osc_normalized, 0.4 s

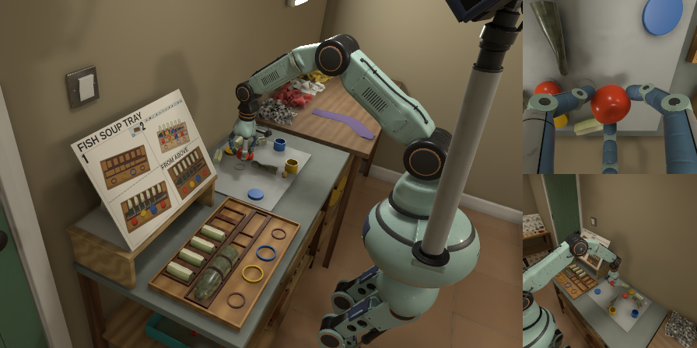R 582 -106 114, 1 0 -100, 51 86 0, 43, tips 0 -29 146, 26 15 146, -25 15 146. Base. Camera 90 1057 885, 27 -78 -56, -91 -40 11

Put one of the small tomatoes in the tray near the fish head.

[-0.339, 0.582, 0.026, -0.001, -0.010, 0.019, 0.60, 0.000, 0.000, 0.000, 0.000, 0.000, 0.000, 0.000, 0.000, 0.000, 0.000, 0.000, 0.000]
